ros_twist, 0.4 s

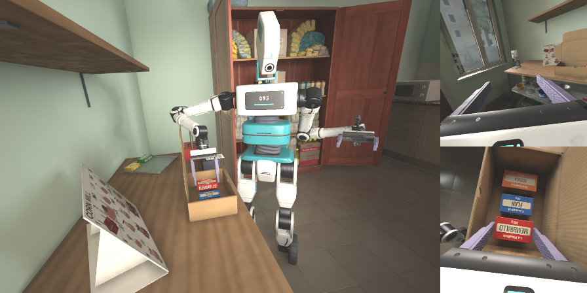R 414 -248 833, 32 19 -93, 50 -86 0, 103. L 216 423 992, 95 -29 -7, -29 -96 -3, 128. Base. Camera 1228 134 1296, -90 -33 -30, -33 94 -6

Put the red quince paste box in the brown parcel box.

right_twist: {linear: {x: 0.001, y: 0.000, z: -0.050}, angular: {x: 0.00, y: 0.00, z: 0.00}}
right_gripper: {position: 0.116}
left_twist: {linear: {x: 0.000, y: 0.000, z: 0.000}, angular: {x: 0.00, y: 0.00, z: 0.00}}
left_gripper: {position: 0.128}
cmd_vel: {linear: {x: 0.000, y: 0.000}, angular: {z: 0.000}}
